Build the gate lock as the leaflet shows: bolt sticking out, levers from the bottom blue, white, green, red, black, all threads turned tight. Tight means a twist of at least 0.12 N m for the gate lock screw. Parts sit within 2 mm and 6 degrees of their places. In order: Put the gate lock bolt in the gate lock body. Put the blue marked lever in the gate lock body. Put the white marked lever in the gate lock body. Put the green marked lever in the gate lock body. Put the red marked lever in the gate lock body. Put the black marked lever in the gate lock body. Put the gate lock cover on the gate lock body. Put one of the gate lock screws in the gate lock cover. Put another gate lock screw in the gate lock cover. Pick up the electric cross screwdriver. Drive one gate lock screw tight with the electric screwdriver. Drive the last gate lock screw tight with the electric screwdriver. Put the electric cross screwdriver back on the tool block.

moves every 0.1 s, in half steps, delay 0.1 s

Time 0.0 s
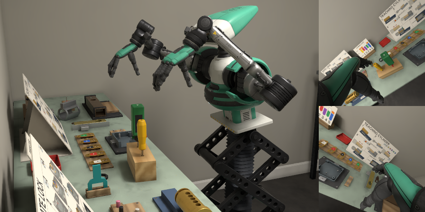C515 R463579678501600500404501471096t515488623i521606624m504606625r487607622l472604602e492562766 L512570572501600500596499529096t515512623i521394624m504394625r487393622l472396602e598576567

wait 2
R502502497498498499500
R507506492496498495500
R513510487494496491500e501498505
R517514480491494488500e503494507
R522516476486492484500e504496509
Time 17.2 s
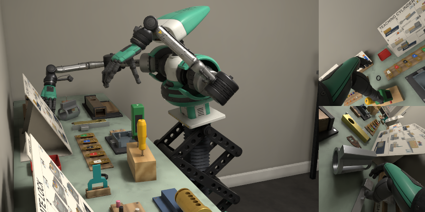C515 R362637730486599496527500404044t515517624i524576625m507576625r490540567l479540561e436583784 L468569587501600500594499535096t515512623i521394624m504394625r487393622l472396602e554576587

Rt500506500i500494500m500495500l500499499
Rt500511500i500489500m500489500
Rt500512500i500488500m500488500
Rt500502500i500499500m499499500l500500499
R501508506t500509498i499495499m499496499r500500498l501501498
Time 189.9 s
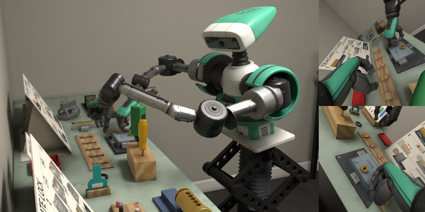C515 R468636647507600505429509430000t517534606i519554608m506543568r490541561l478540555e511580742 L448612592488599509548514414029t515476625i523432625m506431625r490460566l479461560e541591548

Rt500499500i500501500 Lt500515500i500484500m500484500
Rt500498500i500502500
Rt500497500i500503500
Rt500495500i499507500m500500501r500500501l500500501
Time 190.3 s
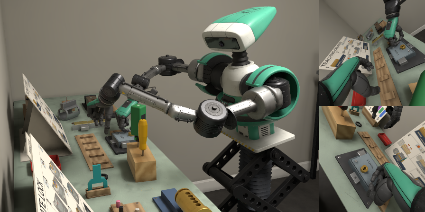C515 R468636647507600505429509430001t517533606i519555607m506543569r490541561l478540555e511580742 L448612592488599509548514414059t515490625i523416625m506415626r490460566l479461560e541591548

Rt500497500i499507500m500500502r500500502l500500502
Rt500499500l501499503
Rt500501500i499503500m500500502r500500502
Rm500500502r500500502l501499502
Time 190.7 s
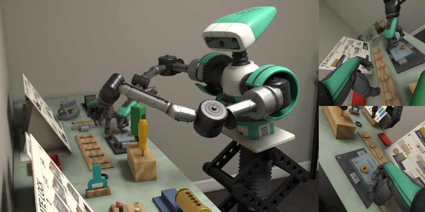C515 R468636647507600505429509430008t517530606i518562607m506543571r490541563l479539558e511580742 L448612592488599509548514414062t515492625i523415625m506414625r490460566l479461560e541591548

R502494501t500501500m500500502r500500502 L504494498500496500500
R502484501m500500502r500500502l500500501 L506482495500490500500
R499468502499498502500m500500502 L513462489498476499500
R493454502499496502500 L521438485498462496500e523472462
R476452512495488506500 L528416478498448496500e527456456
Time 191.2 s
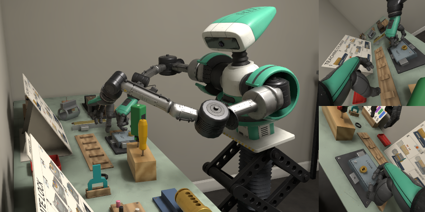C515 R468633647507600505429508430008t517531606i518563607m507543573r490541566l479539559e511580742 L449609591488599508555513417062t515492625i523415625m506414625r490460566l479461560e542591545

R451460523491476513500 L532402474499438494500
R430472535487464518500 L533400475499434494500
R415478542483456520500 L535414479500434493500
R405478545480454520500 L536434482500434493500
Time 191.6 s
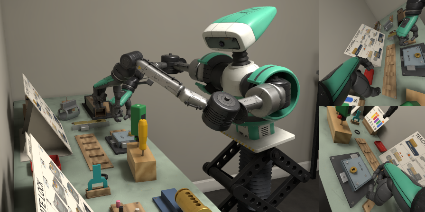C515 R459625651499600500440500420008t517531606i518563607m507543574r490541566l479539559e514579745 L455591585489599502583510445062t515492625i523415625m506414625r490460566l479461560e547581537

R403478545477454518500 L536452484502432494500
R413478541478458516500 L538468488502432494500
R428482534479464515500 L539480491502432494500
R448486524485474511500 L540488492502432494500e502468504
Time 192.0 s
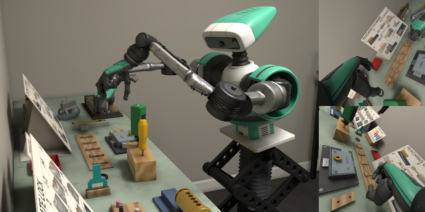C515 R440621658490598483468481407008t517531606i518563607m507543574r490541566l479539559e514581744 L462580582493600498599507489062t515492625i523415625m506414625r490460566l479461560e550573535

R467492515490482507500 L541494495502432494500e500470507
R482494507495490504500 L541500495502432494500e492476514
L541506498504432495500e495470514
R499498502e500492500 L541508498504432495500e503452512
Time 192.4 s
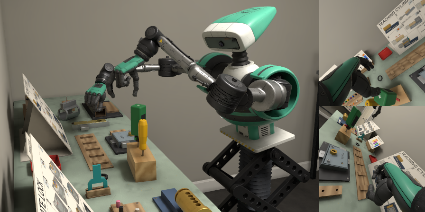C515 R432619662488596473483472406008t517531606i518563607m507543574r490541566l479539559e510582741 L470578580497600498593504535062t515492625i523415625m506414625r490460566l479461560e550568536

L541508498504434495500e508438513
L538508498502440497500e513434517
L533508499502450497500e514442515
L524508498502462497500e509458514
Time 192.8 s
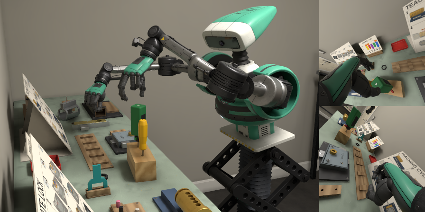C515 R432618662488596473483471406008t517531606i518563607m507543574r490541566l479539559e510580741 L478579580499600499569502573062t515492625i523415625m506414625r490460566l479461560e552557538

L514502498501474498500e505470514
L508500499501486498500
hold
hold
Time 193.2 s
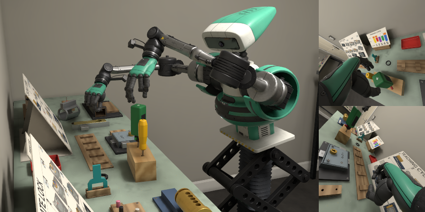C515 R432619662488596473483472406008t517531606i518563607m507543574r490541566l479539559e510581741 L482581580500600500552500585062t515492625i523415625m506414625r490460566l479461560e553551541

hold
hold
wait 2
L500508500e504496498
L500518497500498503500e504496498
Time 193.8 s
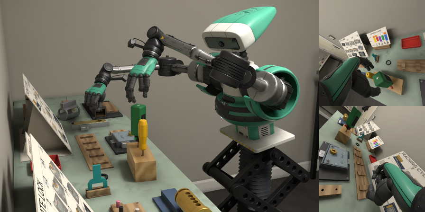C515 R432619662488596473483472406008t517531606i518563607m507543574r490541566l479539559e510581741 L482581580500600500552500585062t515492625i523415625m506414625r490460566l479461560e553551541

L498532496502496504500e509494494
L498542496502496504500e510496493
L498540499e510490497
L500536500502498501500e506498495
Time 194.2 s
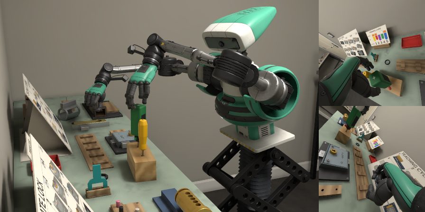C515 R432619662488596473483472406008t517531606i518563607m507543574r490541566l479539559e510581741 L482588579498600501551500586062t515492625i523415625m506414625r490460566l479461560e555550540

L500532500e500504497
L500532500e499510494
L500526500
L500518500
